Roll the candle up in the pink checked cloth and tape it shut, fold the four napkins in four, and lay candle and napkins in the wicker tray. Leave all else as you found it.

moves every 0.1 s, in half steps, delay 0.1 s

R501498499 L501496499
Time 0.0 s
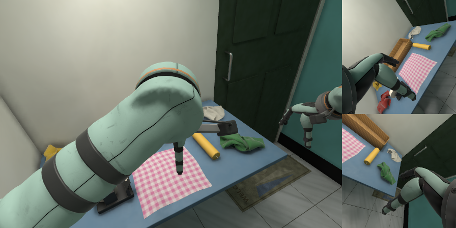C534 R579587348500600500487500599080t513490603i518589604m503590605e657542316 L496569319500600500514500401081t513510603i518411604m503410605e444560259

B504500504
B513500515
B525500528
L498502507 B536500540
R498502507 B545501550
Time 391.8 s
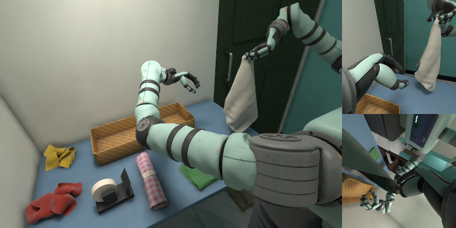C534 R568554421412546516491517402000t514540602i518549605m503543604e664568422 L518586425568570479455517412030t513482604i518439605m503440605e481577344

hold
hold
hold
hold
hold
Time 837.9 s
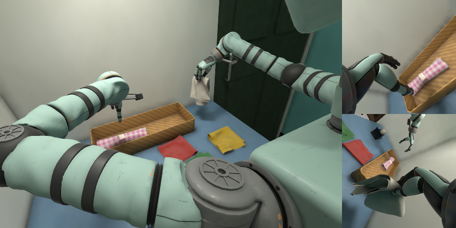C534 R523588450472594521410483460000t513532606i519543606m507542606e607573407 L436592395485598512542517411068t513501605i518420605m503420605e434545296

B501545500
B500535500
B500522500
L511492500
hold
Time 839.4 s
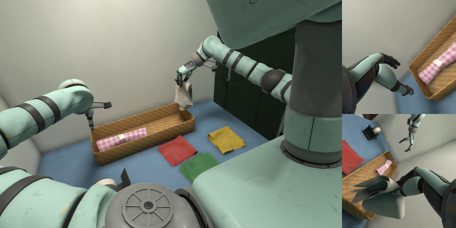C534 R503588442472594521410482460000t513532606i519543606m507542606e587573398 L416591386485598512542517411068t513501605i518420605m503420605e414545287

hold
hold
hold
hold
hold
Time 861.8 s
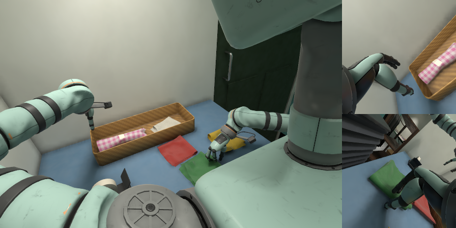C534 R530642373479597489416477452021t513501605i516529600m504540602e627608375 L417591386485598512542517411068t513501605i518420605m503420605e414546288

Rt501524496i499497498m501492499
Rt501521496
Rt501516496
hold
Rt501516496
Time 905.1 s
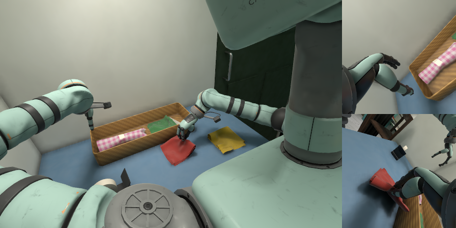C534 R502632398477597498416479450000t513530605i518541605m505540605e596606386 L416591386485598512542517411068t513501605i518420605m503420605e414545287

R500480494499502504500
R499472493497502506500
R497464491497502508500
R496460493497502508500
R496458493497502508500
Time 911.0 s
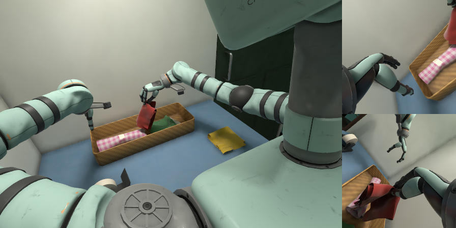C534 R462598423449586498420452463000t513530605i518541605m505540605e556581387 L416591386485598512542517411068t513501605i518420605m503420605e414545287

R507520499
R509520497501502501500
R510520499
R511518500
R511516500503500500500
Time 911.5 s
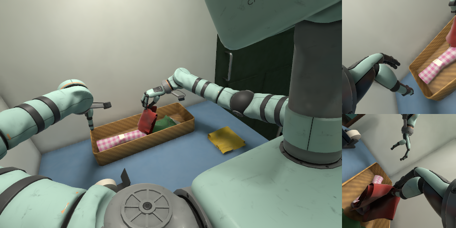C534 R463605423448585500421451463000t513530605i518541605m505540605e557585386 L416591386485598512542517411068t513501605i518420605m503420605e414545287

R513514502
R515514504501500499500
R518512505503500497500
R520512506503500497500
R520512506503500497500
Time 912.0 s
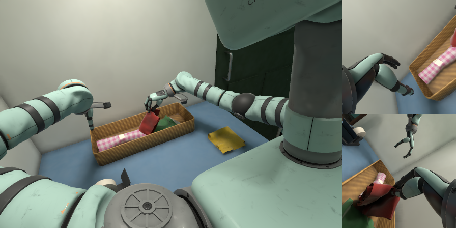C534 R466610425449586502420453462000t513530605i518541605m505540605e559588386 L416591386485598512542517411068t513501605i518420605m503420605e414545287

R520510506504498496500
R520508506503498494500
R520508506501500496500
R518510507504500496500
R518510507504498496500
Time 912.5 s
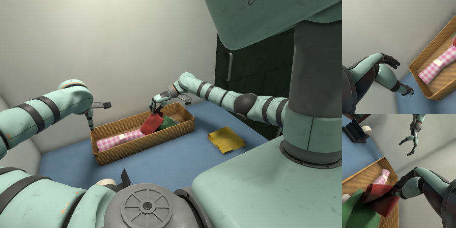C534 R470614427452588503419457460000t513530605i518541605m505540605e562589387 L416591386485598512542517411068t513501605i518420605m503420605e414545287

R520510506503498494500
R520508506503500494500
R518508507503500494500
R520510506504500493500
R518510505506500494500
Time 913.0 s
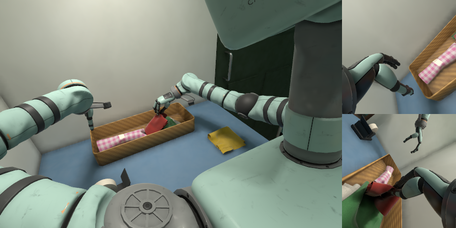C534 R475618430456590506417463458000t513530605i518541605m505540605e563588388 L416591386485598512542517411068t513501605i518420605m503420605e414545287

R517510506504500496500
R518510507503500494500
R520510506504500493500
R518510505506500494500
R517512506506500494500
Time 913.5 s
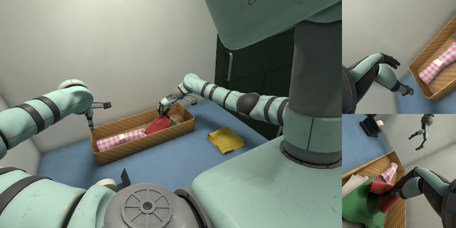C534 R479622433462592510415469457000t513530605i518541605m505540605e565589388 L416591386485598512542517411068t513501605i518420605m503420605e414545287

R517512506504502493500
R517510506503502494500
R517510506504500496500
R515512504504500493500
R515512504504500493500
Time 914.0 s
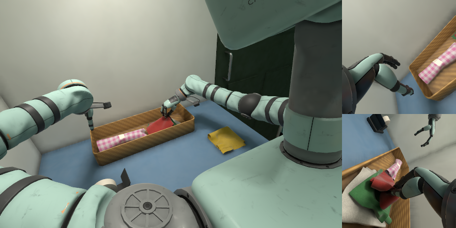C534 R483626435467593514413476456000t513530605i518541605m505540605e566590389 L416591386485598512542517411068t513501605i518420605m503420605e414545287

R515512504504500493500
R517514503504500493500
R517514503503500494500
R515512504503500494500
R514512503503500494500
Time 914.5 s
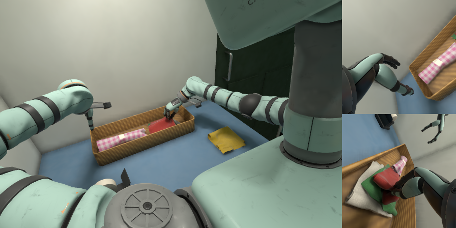C534 R487631437473595517412483455000t513530605i518541605m505540605e566590389 L416591386485598512542517411068t513501605i518420605m503420605e414545287

R513508502503500494500
R508504500
R507500499501500499500
hold
hold
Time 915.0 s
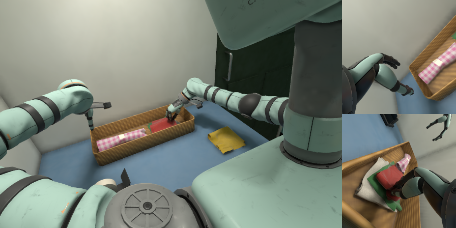C534 R489634439477595519412487455000t513530605i518541605m505540605e566590389 L416591386485598512542517411068t513501605i518420605m503420605e414545287

hold
R501492496
R500488494
R499484490
R497480489500500497500
R497478489
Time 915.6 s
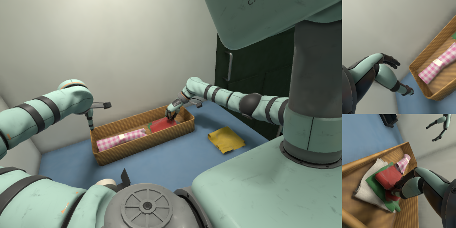C534 R488632438477595519412488455000t513530605i518541605m505540605e567590389 L416591386485598512542517411068t513501605i518420605m503420605e414545287

R496478487
R496478487499500499500
R496478487
R495478486499500499500
R496480484
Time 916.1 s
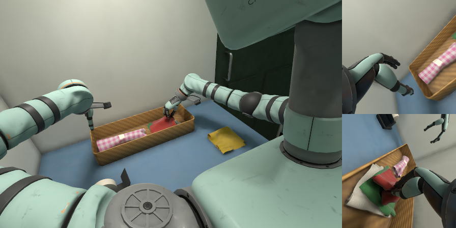C534 R486627435479596519411489455000t513530605i518541605m505540605e567589389 L416591386485598512542517411068t513501605i518420605m503420605e414545287

R496480484499500499500
R496480484497498497500
R495480483
R496482482497500500500
R499482482496500499500
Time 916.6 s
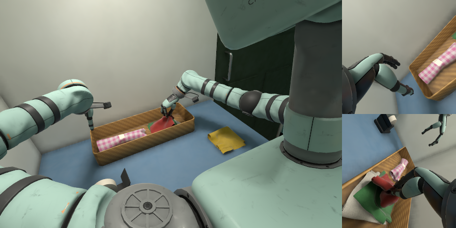C534 R484623431481597517411491455000t513530605i518541605m505540605e567588390 L416591386485598512542517411068t513501605i518420605m503420605e414545287

R499484482497500497500e499488504
R499486482497500497500
R502484482496500499500
R503486480496500499500
R505488479497498497500
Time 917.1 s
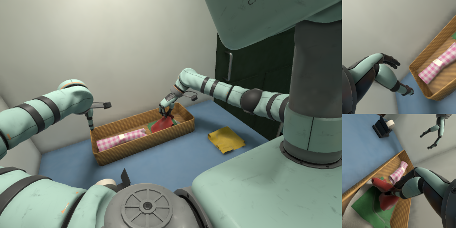C534 R483619427483598514411491455000t513530605i518541605m505540605e568586391 L416591386485598512542517411068t513501605i518420605m503420605e414545287

R507488479496498496500
R507490479
R506492483497500497500
R506494489
R504496493
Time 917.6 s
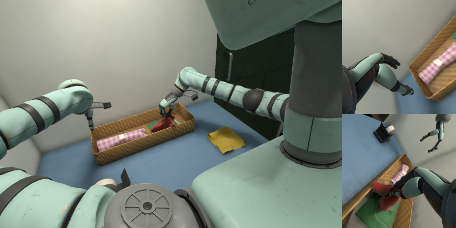C534 R484617422486598511411493455000t513530605i518541605m505540605e570587391 L416591386485598512542517411068t513501605i518420605m503420605e414545287

hold
R503496497
hold
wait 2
R503490500
R501482501
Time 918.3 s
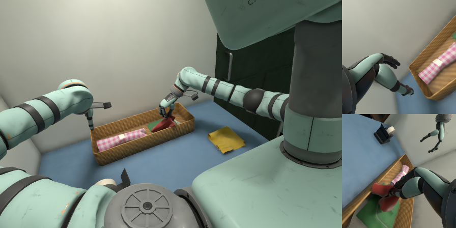C534 R484617421487598511411493455000t513530605i518541605m505540605e571587391 L416591386485598512542517411068t513501605i518420605m503420605e414545287

R501472501501500499500
R500466503
R500466506501500499500
R500468506503500497500
R500468506504500499500
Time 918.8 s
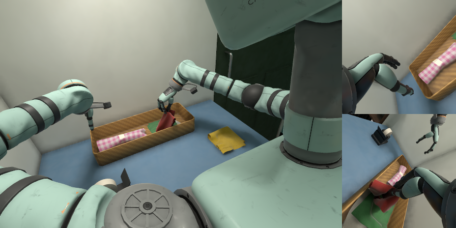C534 R483610422488599512411494455000t513530605i518541605m505540605e569582392 L416591386485598512542517411068t513501605i518420605m503420605e414545287

R498470507504500499500
R501472510503500497500
R504472513503500497500
R511472517503502497500
R515472519504502496500
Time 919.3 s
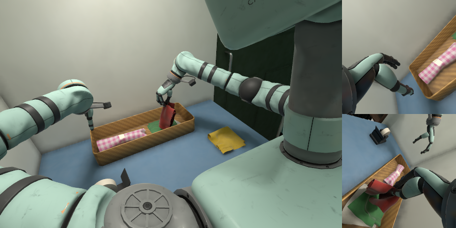C534 R483602426490598515411498455000t513530605i518541605m505540605e566576393 L416591386485598512542517411068t513501605i518420605m503420605e414545287

R519476520504502496500
R522480523504502496500
R524486522504502496500
R524490519504502496500
R525496517504502496500
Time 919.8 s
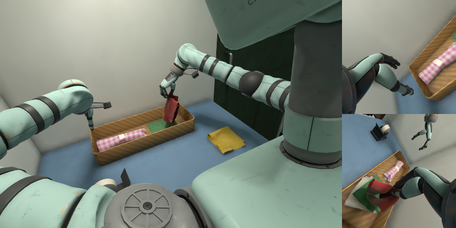C534 R488598433495598518410503456000t513530605i518541605m505540605e566571394 L416591386485598512542517411068t513501605i518420605m503420605e414545287

R527498516504502496500
R527500516506502494500
R525502515506500494500
R522502509
R517500506500502497500
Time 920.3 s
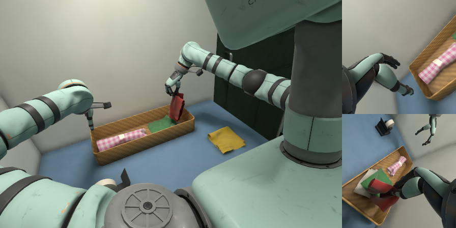C534 R495599438499597523410509457000t513530605i518541605m505540605e569570395 L416591386485598512542517411068t513501605i518420605m503420605e414545287

R510498502500502497500
hold
hold
hold
hold
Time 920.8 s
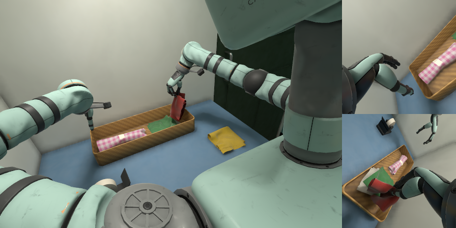C534 R496599438501597523410511458000t513530605i518541605m505540605e570570395 L416591386485598512542517411068t513501605i518420605m503420605e414545287

hold
hold
hold
hold
hold
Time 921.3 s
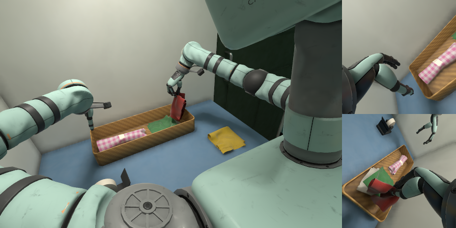C534 R496599438501597523410510458000t513530605i518541605m505540605e570570395 L416591386485598512542517411068t513501605i518420605m503420605e414545287

hold
hold
hold
hold
hold
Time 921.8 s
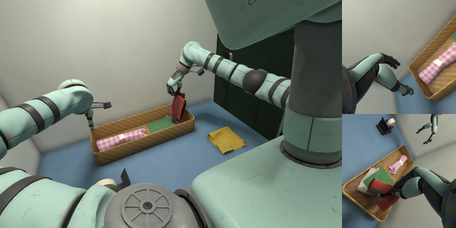C534 R496599438501597523410510458000t513530605i518541605m505540605e570570395 L416591386485598512542517411068t513501605i518420605m503420605e414545287

hold
hold
hold
R506502497501496501500
R509506497501494501500
R509510497500492500500
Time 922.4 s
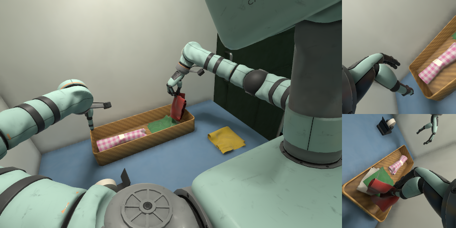C534 R496599438500597523410510457000t513530605i518541605m505540605e570571395 L416591386485598512542517411068t513501605i518420605m503420605e414545287

R509514494501488499500
R507516493501488499500
R507516493503488500500
R506514494503490500500
R506512497501492499500
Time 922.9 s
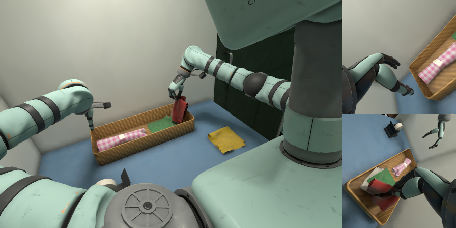C534 R497604438498597524415511448000t513530605i518541605m505540605e570573395 L416591386485598512542517411068t513501605i518420605m503420605e414545287

R503512497501492499500
R500512494503492500500
R496512493503494500500
R493510493501494501500
R490510493501494501500
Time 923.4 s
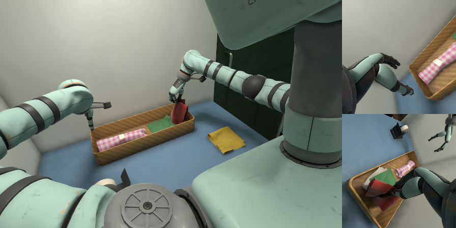C534 R497608437497596526419513442000t513530605i518541605m505540605e569575394 L416591386485598512542517411068t513501605i518420605m503420605e414545287

R487510490503496500500
R486508488504496501500
R487508490
R489508491503498500500
R489508491
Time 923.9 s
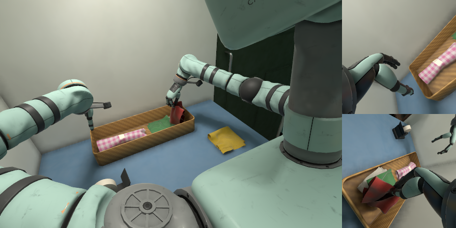C534 R492612435495596528422513439000t513530605i518541605m505540605e566576393 L416591386485598512542517411068t513501605i518420605m503420605e414545287

R489508491503500503500
R490508493
R490508493
R490508493503500503500
R490510493
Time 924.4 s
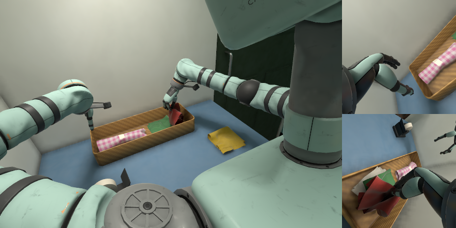C534 R488615434494595530422514439000t513530605i518541605m505540605e563578391 L416591386485598512542517411068t513501605i518420605m503420605e414545287

R490508493
R489508494501502501500
R487508493503502503500
R489508491503500503500
R490508493503500503500
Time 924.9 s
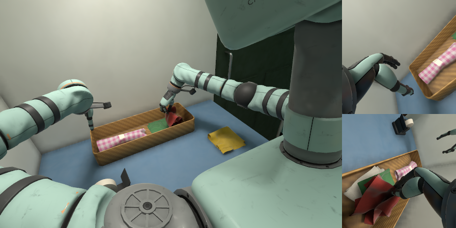C534 R484619433493595532421514440000t513530605i518541605m505540605e561579390 L416591386485598512542517411068t513501605i518420605m503420605e414545287

R492510494
R490510493501502501500
R490508493504502501500
R490508493504502501500
R490508493503502503500
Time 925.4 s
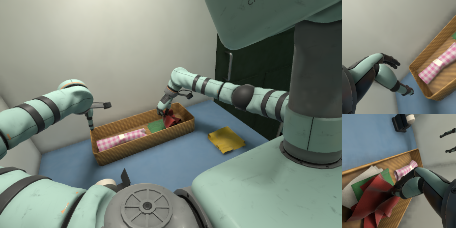C534 R480622432492594534420514441000t513530605i518541605m505540605e559581388 L416591386485598512542517411068t513501605i518420605m503420605e414545287

R489510494503504503500
R489510494501504501500
R490508493501504501500
R490508493503504503500
R490510493503504503500
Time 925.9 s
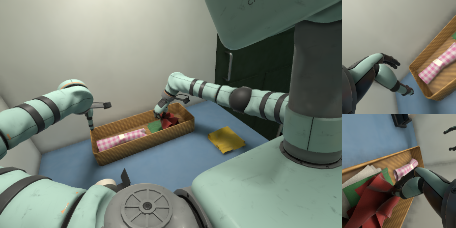C534 R476626430491593536418514444000t513530605i518541605m505540605e556582387 L416591386485598512542517411068t513501605i518420605m503420605e414545287

R492510494501504501500
R492508494501504501500
R492508494503504500500
R493512493503506500500
R493510493501506501500
